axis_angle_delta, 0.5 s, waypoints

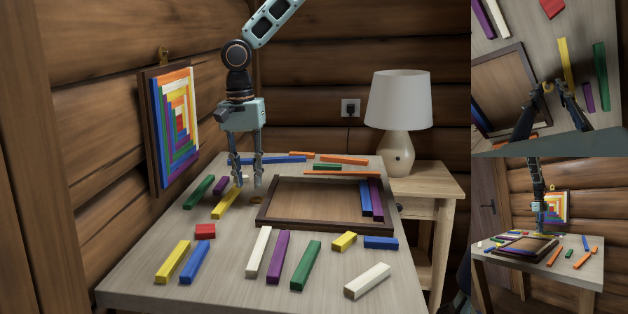R 578 -71 65, -6 1 -100, 100 -4 -6, 32. Base. Camera 375 802 403, 24 -92 -30, -97 -24 -5

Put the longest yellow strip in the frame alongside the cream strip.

position: 5.1 0.6 -0.8; rotation: -0.05 -0.99 -0.14 3.4
base: 0.0 0.0 0.0
